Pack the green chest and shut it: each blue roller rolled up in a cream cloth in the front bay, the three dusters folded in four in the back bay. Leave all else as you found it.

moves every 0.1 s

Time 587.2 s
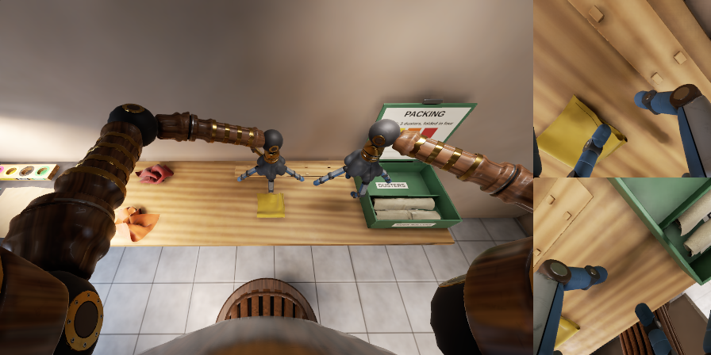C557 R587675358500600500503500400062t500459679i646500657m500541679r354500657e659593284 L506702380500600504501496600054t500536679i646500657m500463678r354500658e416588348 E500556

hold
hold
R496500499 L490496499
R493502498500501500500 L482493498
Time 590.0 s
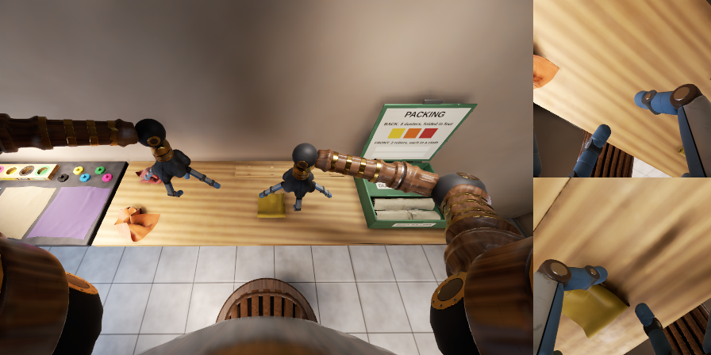C557 R531696355500600500499500400062t500459679i646500657m500541679r354500657e626616314 L415674359500600500515500599054t500536679i646500657m500463678r354500658e344554299 E500556

R478507498 L468491488500502500500
R480507499 L468491487500502500500
R481507499 L467491486500502500500
R482507498 L465491487500502501500
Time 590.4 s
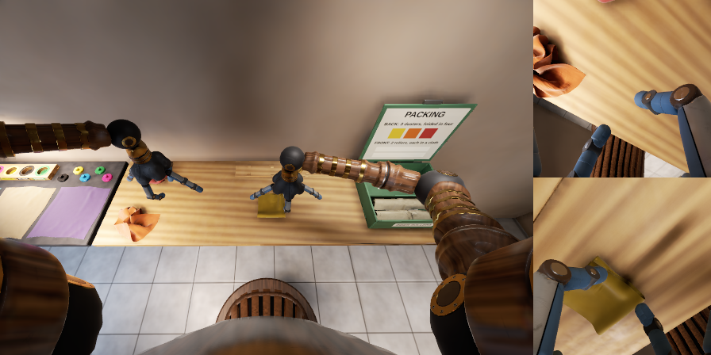C557 R522700354500600500500500400062t500459679i646500657m500541679r354500657e619619318 L400670354501600500519499598054t500536679i646500657m500463678r354500658e338548286 E500556

R482507499 L464491486500502501500
R482507499 L463491485500502500500
R483507499 L463491485500502500500
R484506499 L464491486500502500500
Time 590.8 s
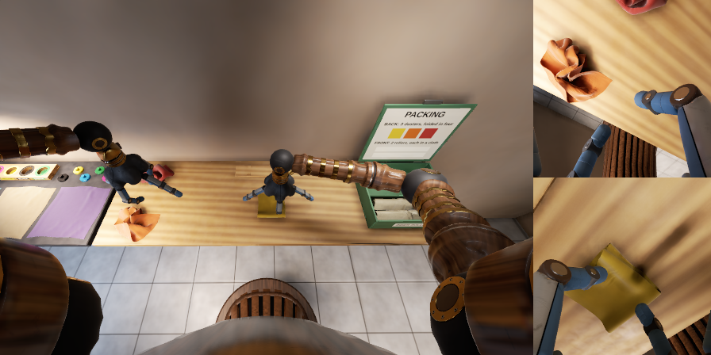C557 R514703354500600500500500400062t500459679i646500657m500541679r354500657e612622321 L384667348501600500522499598054t500536679i646500657m500463678r354500658e334543272 E500556

R486506499 L467492487500502500500
R488505499 L471493488500502501500
R490504499 L477494491500502501500
R494502500e491505501 L483495493500502500500
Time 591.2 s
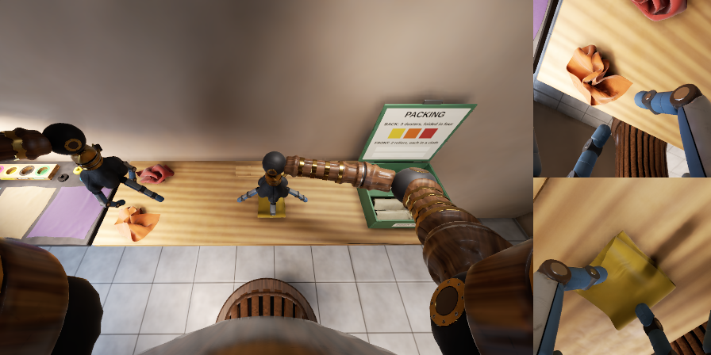C557 R508706355500600500500500400062t500459679i646500657m500541679r354500657e607623323 L371664344500600501525499597054t500536679i646500657m500463678r354500658e333540262 E500556

R497501500 L491497496
hold
hold
hold
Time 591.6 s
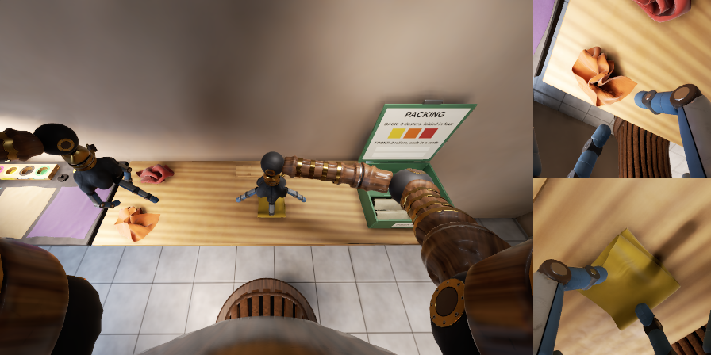C557 R507706355500600500500500400062t500459679i646500657m500541679r354500657e606624323 L368664343501600501526499596054t500536679i646500657m500463678r354500658e332539259 E500556

hold
hold
R502499498 L502498498
R503499499 L503498498
hold
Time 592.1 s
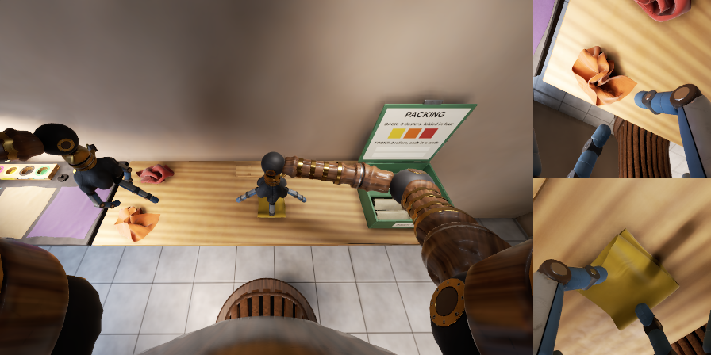C557 R507706355500600500500500400062t500459679i646500657m500541679r354500657e606624323 L368664343501600500526499596054t500536679i646500657m500463678r354500658e333539259 E500556

R501500499
hold
hold
R501502499
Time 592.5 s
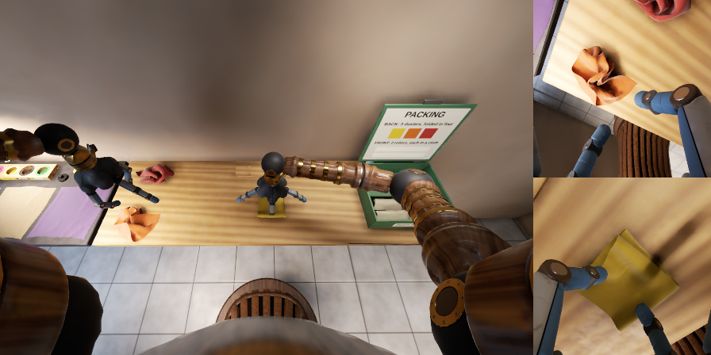C557 R507706355500600500500500400062t500459679i646500657m500541679r354500657e606624323 L368664343501600500526499596054t500536679i646500657m500463678r354500658e333539260 E500556

R501505500
R501507500
R501506500
R501505500
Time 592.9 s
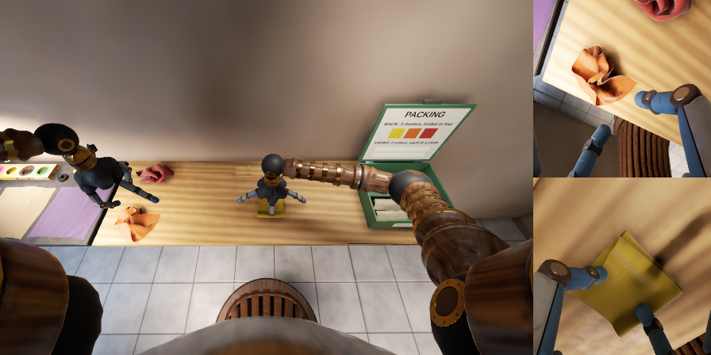C557 R507709355500600500500500400062t500459679i646500657m500541679r354500657e606625322 L368664343501600500526499596054t500536679i646500657m500463678r354500658e332539259 E500556

R501504500
hold
hold
R501500497
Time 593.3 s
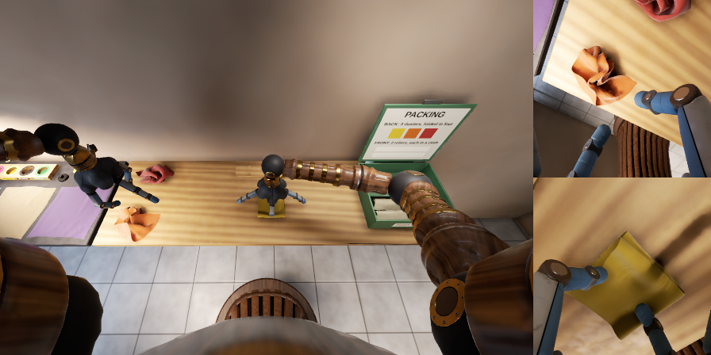C557 R507710355500600500500500400062t500460679i646500657m500541679r354500657e605625322 L368664343501600500526499596054t500536679i646500657m500463678r354500658e332539260 E500556

R501500494
R501500490
R501500486
R501500482
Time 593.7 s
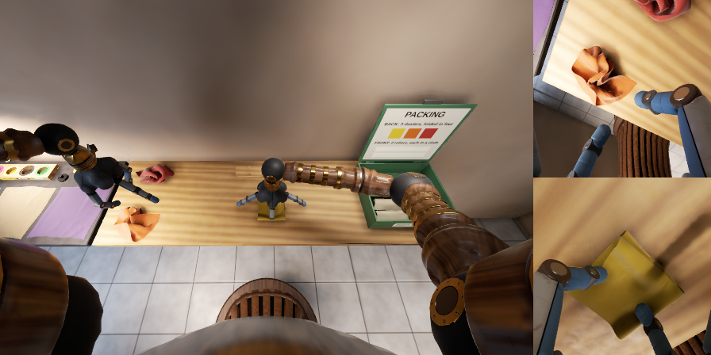C557 R507710351500600501500501400062t500459679i646500657m500541679r354500657e606626321 L368664343501600500526499596054t500536679i646500657m500463678r354500658e332539260 E500556

R501500479
R501500477
R501500475
R501500474
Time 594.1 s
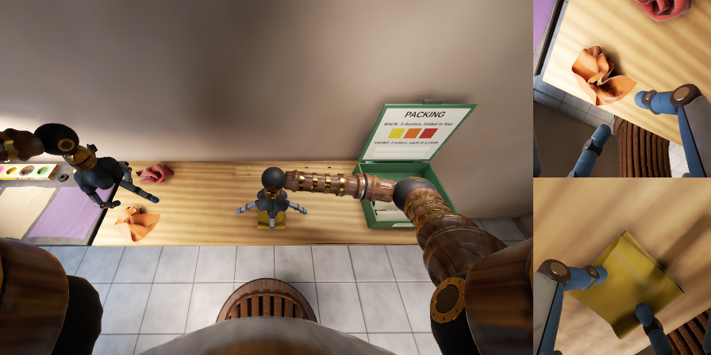C557 R507710341500600501500501400062t500459679i646500657m500541679r354500657e608628319 L368664343501600500526499596054t500536679i646500657m500463678r354500658e332539260 E500556

R501500474
R501500475
R501500475
R501500477
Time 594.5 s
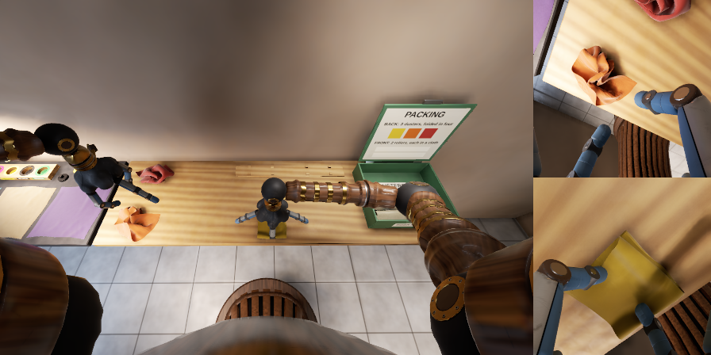C557 R507710330500600501500501400062t500459679i646500657m500541679r354500657e610630316 L368664343501600500526499596054t500536679i646500657m500463678r354500658e332539260 E500556

R501500478e500507493
R500500481
R500500484
R501500491t500500501
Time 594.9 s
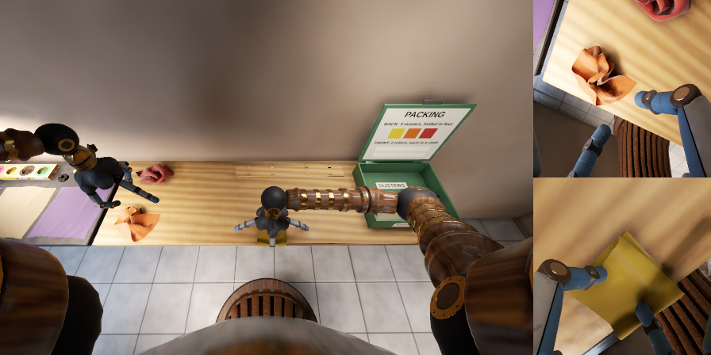C557 R507710323500600501500501400062t500459679i646500657m500541679r354500657e611632313 L368664343501600500526499596054t500536679i646500657m500463678r354500658e332539260 E500556

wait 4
Rt500500499
hold
hold
R501500498
R501500497
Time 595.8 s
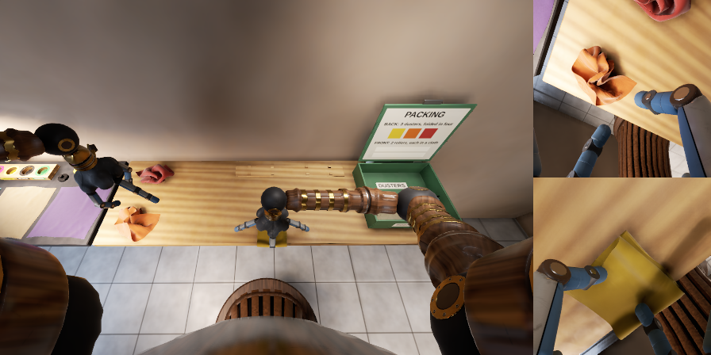C557 R507710323500600500500500400062t500459679i646500657m500541679r354500657e611632313 L368664343501600500526499596054t500536679i646500657m500463678r354500658e332539260 E500556

R501500496
R501500496
hold
hold
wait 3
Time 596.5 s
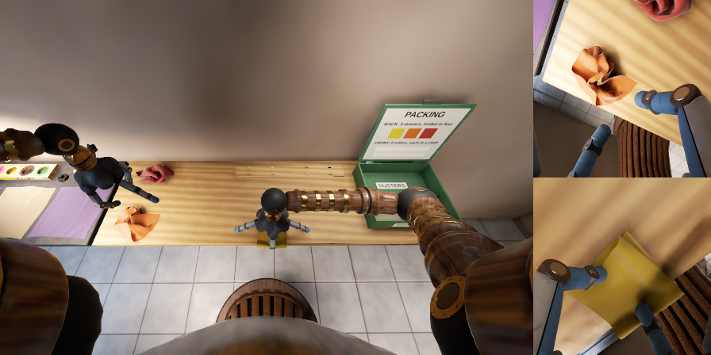C557 R507710322500600500500500400062t500459679i646500657m500541679r354500657e611632313 L368664343501600500526499596054t500536679i646500657m500463678r354500658e332539260 E500556

Rt500501501
hold
R501498499
R501495498
R501492498
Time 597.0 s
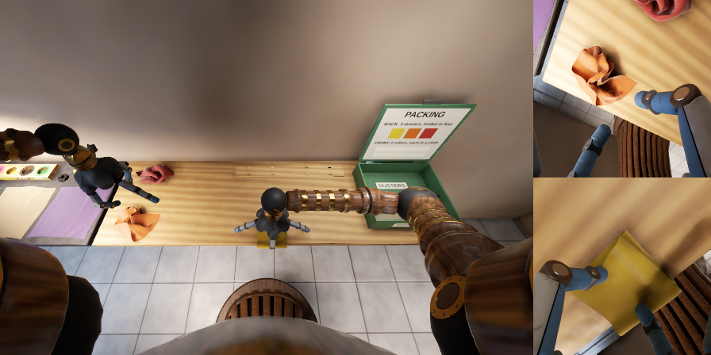C557 R507709321500600500500500400061t500460680i646500657m500541679r354500657e611632313 L368664343501600500526499596054t500536679i646500657m500463678r354500658e332539260 E500556

R501492498t500500499
R501494496503500500500t500499499
R501496492508500500500
R501498488512500500500
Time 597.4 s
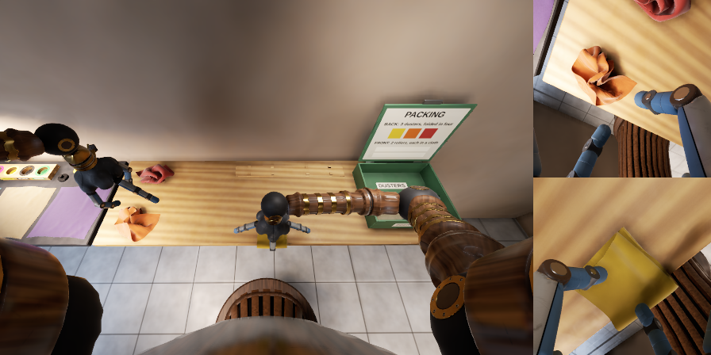C557 R507706319500600508500508400062t500459679i646500657m500541679r354500657e611632313 L368664343501600500526499596054t500536679i646500657m500463678r354500658e332539260 E500556

R501499484513500500500
R500499482513500500500
R500499482512500500500e491502504
R501500484512500500500e487494514
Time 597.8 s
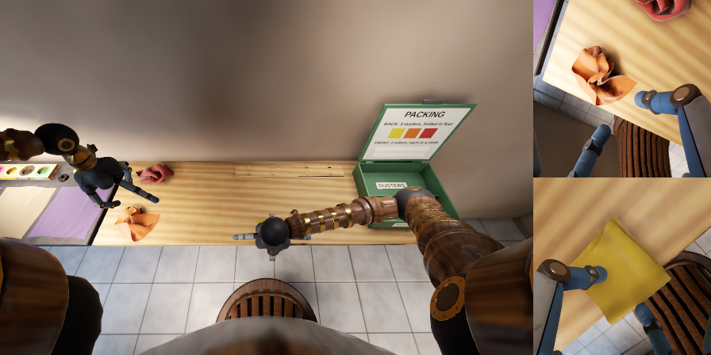C557 R507706313500596527499527404062t500459679i646500657m500541679r354500657e609633314 L368664343501600500526499596054t500536679i646500657m500463678r354500658e332539260 E500556

R501500488512500500500e482489521
R500502491509500500500e482490519
R501505494e487492514
R502509496e490490513
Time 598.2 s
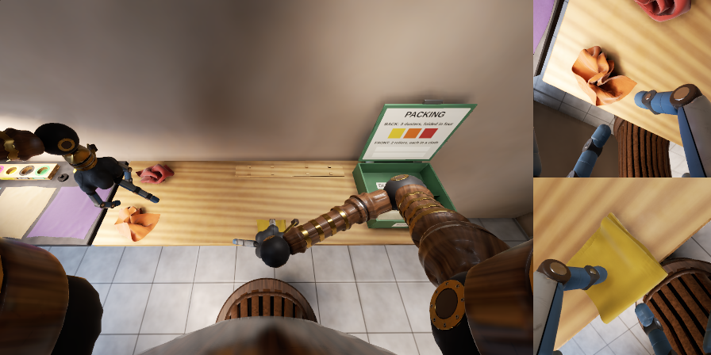C557 R507707310500593537499537407062t500459679i646500657m500541679r354500657e603629321 L369664343501600500526499596054t500536679i646500657m500463678r354500658e333539260 E500556

R502512498e489488515
R501511498e490490512
R501509498
R500505500
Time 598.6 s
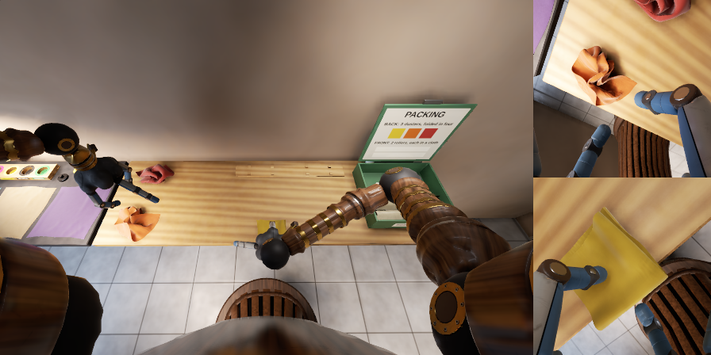C557 R507712310500593537499537407062t500459679i646500657m500541679r354500657e600625325 L368664343501600500526499596054t500536679i646500657m500463678r354500658e333539260 E500556

R501502502
R501500504
R501499507
R501499508
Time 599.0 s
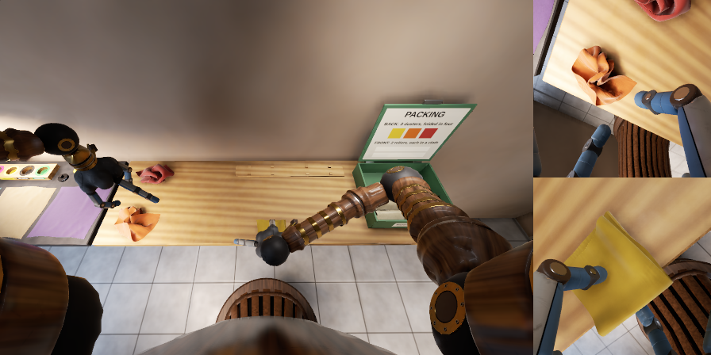C557 R507712313501593537499537407062t500459679i646500657m500541679r354500657e600625326 L368664343501600500526499596054t500536679i646500657m500463678r354500658e333539260 E500556

R501499509
R501500508
R501500506
R501499504499500500500
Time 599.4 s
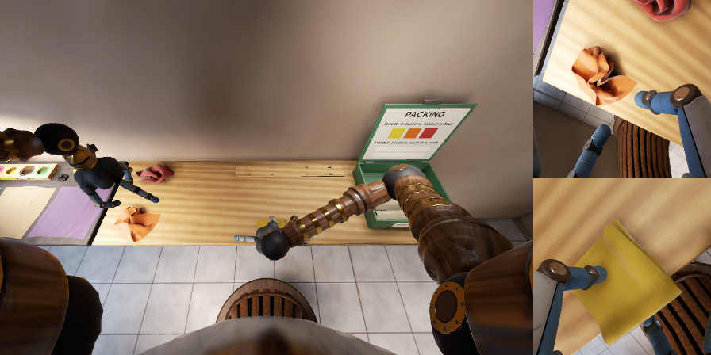C557 R507712316501593536499536407062t500459679i646500657m500541679r354500657e601623326 L368664343501600500526499596054t500536679i646500657m500463678r354500658e333539260 E500556

R501498503496500500500
R501498502494500500500
R501497501494500500500
R501496501494500500500
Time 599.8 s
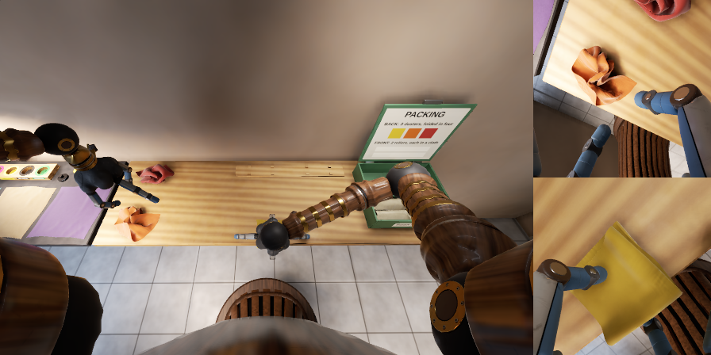C557 R507712317501596529499529404062t500459679i646500657m500541679r354500657e603621327 L368664343501600500526499596054t500536679i646500657m500463678r354500658e333539260 E500556

R500496501493500500500
R501497501494500500500
R501497501495500501500
R501497501495500501500
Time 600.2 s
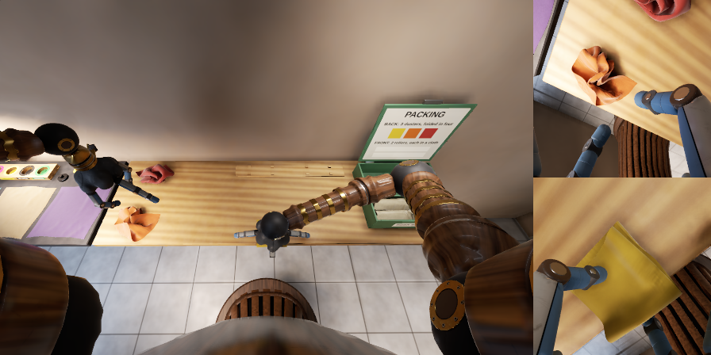C557 R507711317500598520499520402062t500459679i646500657m500541679r354500657e605619327 L368664343501600500526499596054t500536679i646500657m500463678r354500658e333539260 E500556

R501497502495500500500
R501498502496500500500
R501498502496500500500
R501498502496500500500
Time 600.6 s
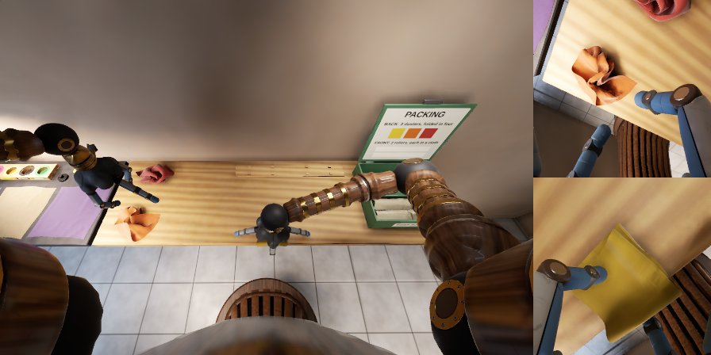C557 R507710318501599513499513401062t500459679i646500657m500541679r354500657e607618327 L368664343501600500526499596054t500536679i646500657m500463678r354500658e333539260 E500556

R500498502497500500500
R500499503497500500500
R501499503
R501499503498500501500
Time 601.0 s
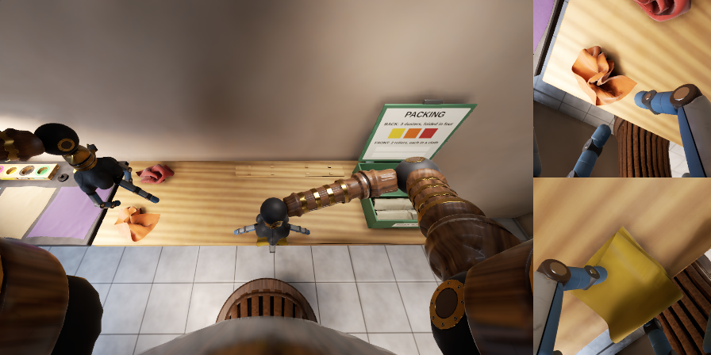C557 R507709320501600509499509400063t500459679i646500657m500541679r354500657e607617328 L368664343501600500526499596054t500536679i646500657m500463678r354500658e333539260 E500556

R501499503498500501500
R501499502498500500500
hold
hold
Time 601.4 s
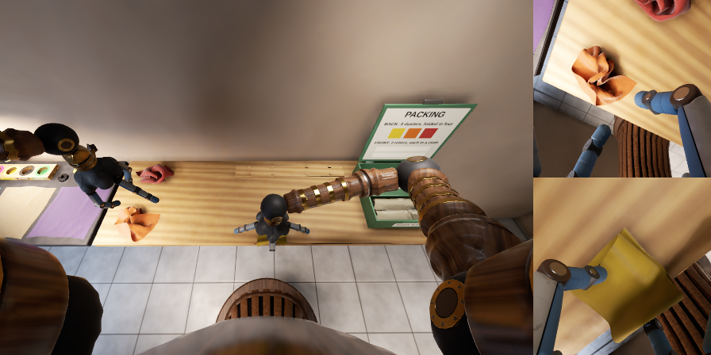C557 R507709321500600507499507400063t500459679i646500657m500541679r354500657e608616328 L368664343501600500526499596054t500536679i646500657m500463678r354500658e333539260 E500556

hold
Rm500499500
R501499498501500500500
Rt500504499i498500502m500493498r503500502
R501500497501500500500t500502500i500500501m500498500r501500500
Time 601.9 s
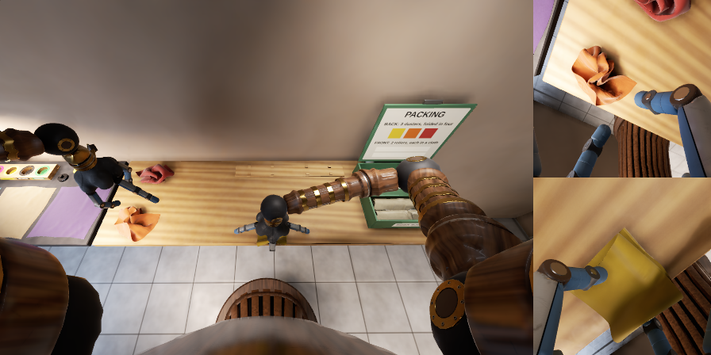C557 R507709320500600508499508400058t500461678i645500658m500538678r356500659e608616328 L368664343501600500526499596054t500536679i646500657m500463678r354500658e332539260 E500556

R501500497501500500500t500504500m500495500r499500499
R501500497502500500500t500503501m500497501
R501499497t500504500m500496500
R501499496501500500500t500504500m500495500
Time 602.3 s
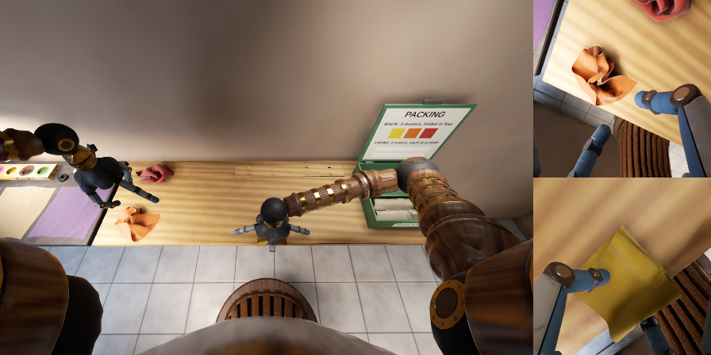C557 R507709319501600510499510400050t500465679i646500658m500534679r354500657e607617328 L368664343501600500526499596054t500536679i646500657m500463678r354500658e333539260 E500556

R501500496501500500500t500505500m500495500
R501500496t500504500m500495500
R501500497501500500500t500504500m500495500
R501500497502500500500t500505500m500495500
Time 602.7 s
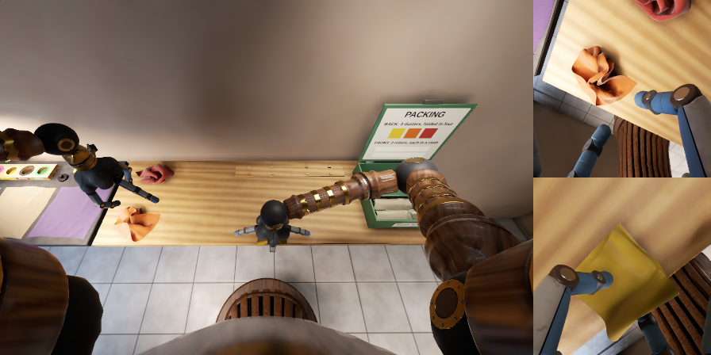C557 R507709318501599511499511401039t500470679i646500658m500529679r354500657e607617328 L368664343501600500526499596054t500536679i646500657m500463678r354500658e333539260 E500556

R500500496m500495500
R500499496501500500500t500505500m500495500
R501499496t500505500m500494500
R501500496501500501500t500505500m500495500
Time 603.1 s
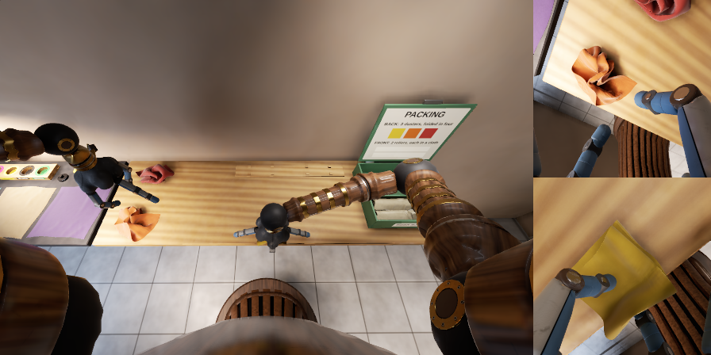C557 R507709317501599513499513401027t500476679i646500658m500523679r354500657e607618327 L368664343501600500526499596054t500536679i646500657m500463678r354500658e333539260 E500556

R501500497502500501500t500505500m500494499
R501499497t500505500
R501499497501500500500t500501499m500496498r501500501
R501500498501500500500t500506497i497500503m500490495r504500504
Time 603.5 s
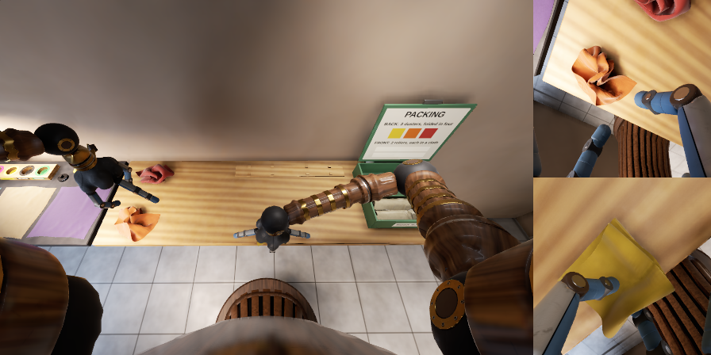C557 R507709316500599515499515401017t500481678i646500658m500518678r354500657e607618327 L368664343501600500526499596054t500536679i646500657m500463678r354500658e332539260 E500556

R501500498501500500500t500504500i500500499m500496500r500500501
R501500497501500500500t500502501i501500499
R501500498502500500500t500501502i502500498m500500503
R501499498t500504501m500497501
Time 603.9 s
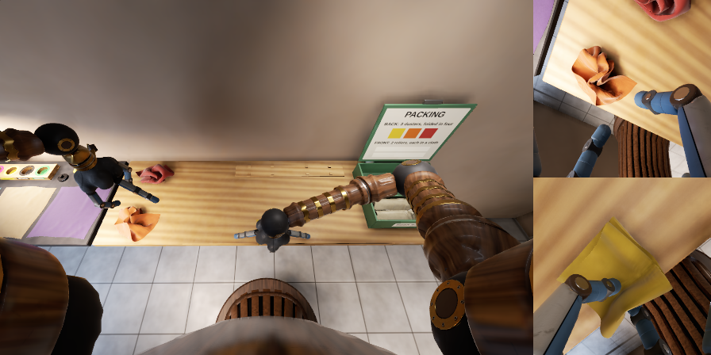C557 R507710316500599517499517401010t500484679i646500657m500514679r355500658e606619327 L368664343501600500526499596054t500536679i646500657m500463678r354500658e333539260 E500556

R501499498501500500500m500496500
Rt500505500m500495500
Rt500506500m500495500
Rt500506500m500495500
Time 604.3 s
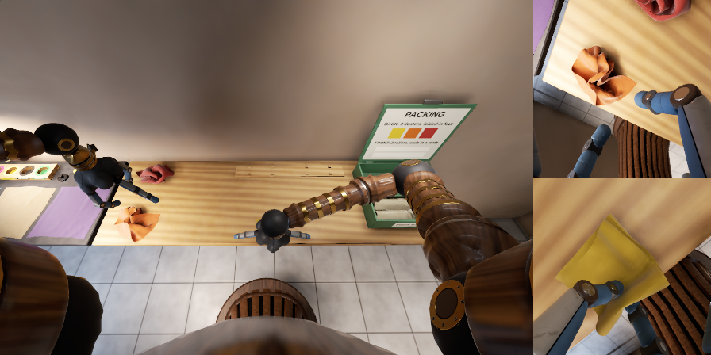C557 R507709315500599517499517401001t500490680i646500657m500511680r355500658e606619327 L368664343501600500526499596054t500536679i646500657m500463678r354500658e333539260 E500556

Rt500507499m500492501
Rt500509499m500491499
Rt500511495i498500502m500487492r501500500
Rt500518490i493500506m500476487r504500503
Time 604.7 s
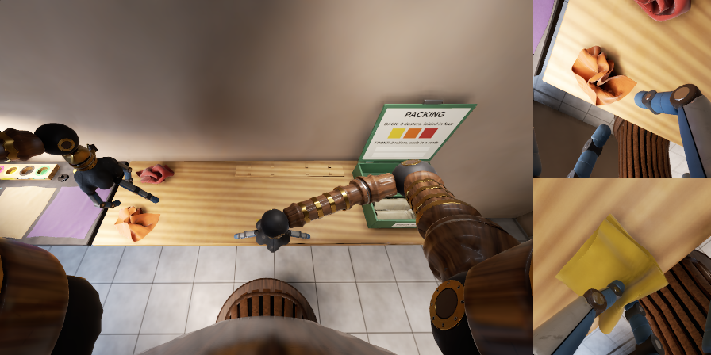C557 R507709316500598517499517402000t500492682i645500658m500512683r357500660e606619327 L368664343501600500526499596054t500536679i646500657m500463678r354500658e333539260 E500556

R501501499t500523486i493500506m500467481r507500506
Rt500522487i492500506r507500506
Ri492500506r506500504
Ri492500506r506500504
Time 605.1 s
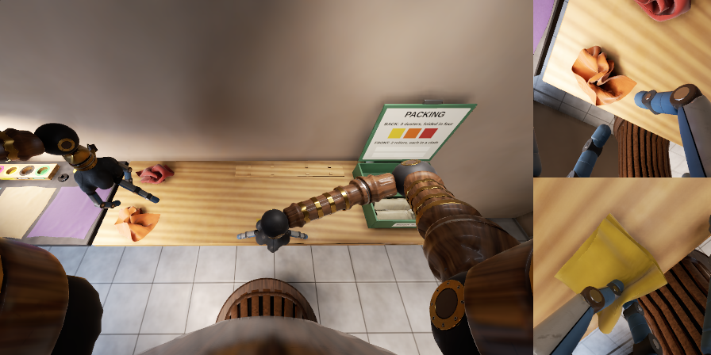C557 R507709316500599517499517401000t500490683i636500666m500509683r367500668e606619327 L368664343501600500526499596054t500536679i646500657m500463678r354500658e333539260 E500556

Ri492500505r505500503
Ri492500505r507500504
Ri492500505r507500504
Ri492500505r507500504
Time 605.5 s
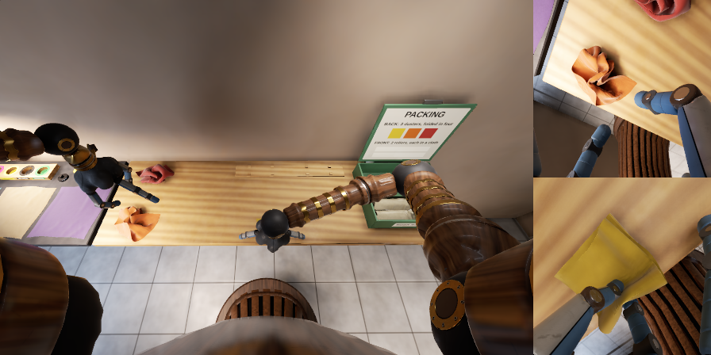C557 R507709316500599517499517401000t500490683i626500672m500509683r375500673e606619327 L368664343501600500526499596054t500536679i646500657m500463678r354500658e333539260 E500556

Ri491500505r506500503
R501498500501500500500i494500503r505500503
R501495501i496500502r504500502
R501490502501500500500i497500501r503500501
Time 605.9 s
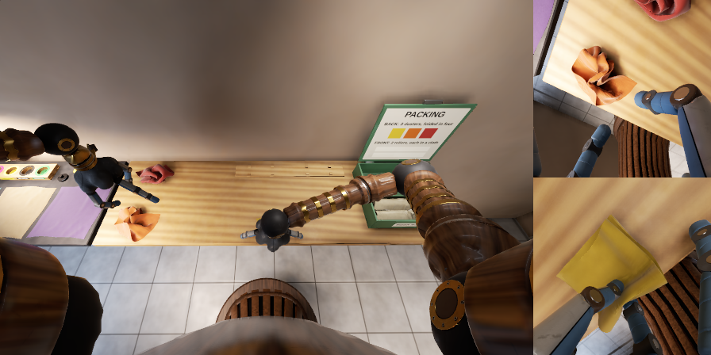C557 R507708316500598518499518402000t500490683i619500676m500509683r381500676e606618327 L368664343501600500526499596054t500536679i646500657m500463678r354500658e333539260 E500556

R501486503501500500500i497500501
R501484504502500500500r502500501
R500482505i499500500r503500501
R500481506501500500500i499500500
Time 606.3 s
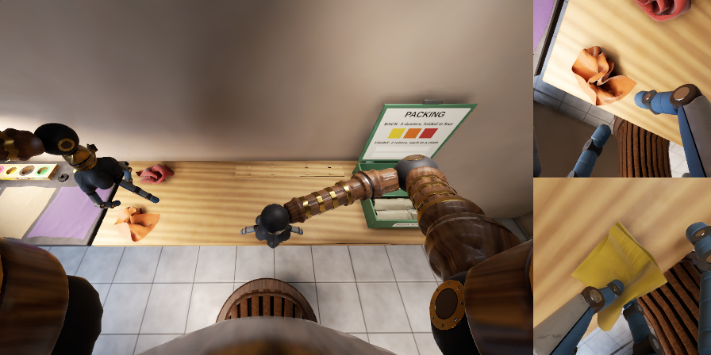C557 R507700318500598520499520402000t500490683i616500677m500509683r384500677e607616329 L368664343501600500526499596054t500536679i646500657m500463678r354500658e333539260 E500556

R501481506501500500500
R502481506502500500500
R503481507503500500500
R503480509504500500500e500486508
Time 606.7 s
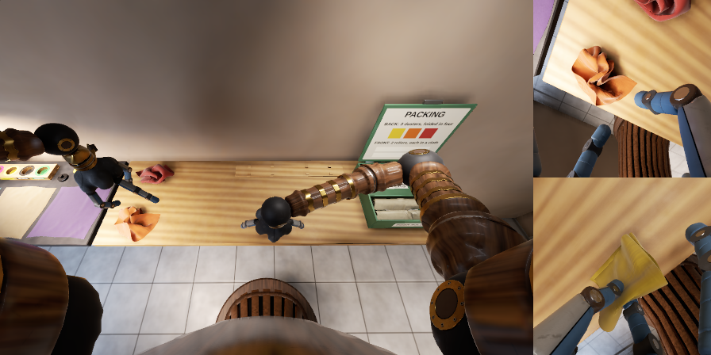C557 R507692322500597523499523403000t500490683i615500677m500509683r385500677e607612331 L368664343501600500526499596054t500536679i646500657m500463678r354500658e333539260 E500556

R503479510504500500500
R504479511504500500500
R506479511504500500500
R508480509503500500500
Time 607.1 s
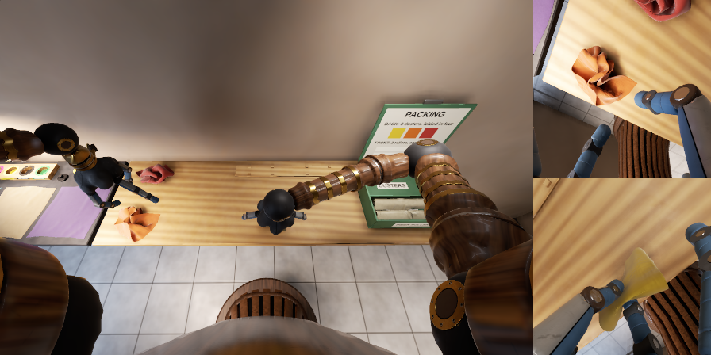C557 R509683327500596529500529404000t500490683i615500677m500509683r385500677e609605333 L368663343501600500526499596054t500536679i646500657m500463678r354500658e333539260 E500556

R510481509503500500500
R514482510504500500500
R520484511504500499500
R527484513503500500500
